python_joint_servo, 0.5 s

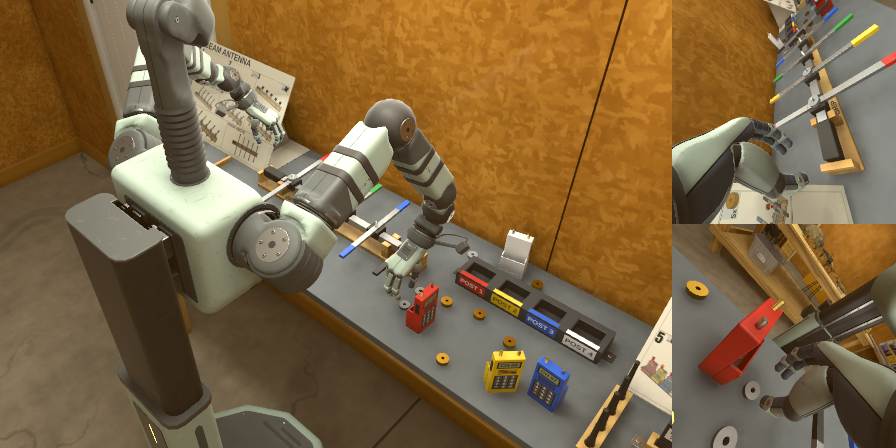R joints 120 -2 -13 97 -26 -59 -161, 385 -234 57, 0 0 -100, -99 17 0, 34, tips 13 16 105, 20 62 105, 5 63 106, -8 34 55. L joints 130 35 -14 82 -36 -39 -73, 520 363 130, 0 0 -100, -50 86 0, 35, tips 13 -16 104, 20 -63 105, 6 -64 106, -8 -34 56. Torso joints 781. Base. Camera -376 -762 1031, 55 53 -65, 68 -73 -2
right.servo_j([2.100, -0.043, -0.221, 1.701, -0.451, -1.021, -2.809])
right.gripper.move(0.034)
right.move_thumb(0.013, 0.016, 0.105)
right.move_index(0.020, 0.062, 0.105)
right.move_middle(0.005, 0.063, 0.106)
right.move_ring(-0.008, 0.034, 0.055)
left.servo_j([2.266, 0.616, -0.250, 1.423, -0.621, -0.676, -1.273])
left.gripper.move(0.035)
left.move_thumb(0.013, -0.016, 0.104)
left.move_index(0.020, -0.063, 0.105)
left.move_middle(0.006, -0.064, 0.106)
left.move_ring(-0.008, -0.034, 0.056)
torso.move(0.781)
base.move(0.000, 0.000, 0.000)

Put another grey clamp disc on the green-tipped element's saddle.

right.servo_j([1.978, -0.032, -0.227, 1.633, -0.446, -0.960, -2.823])
right.move_thumb(0.013, 0.017, 0.105)
right.move_index(0.020, 0.063, 0.105)
left.servo_j([2.267, 0.616, -0.251, 1.424, -0.621, -0.676, -1.274])
left.move_index(0.020, -0.063, 0.106)
left.move_middle(0.006, -0.064, 0.105)
left.move_ring(-0.008, -0.034, 0.055)
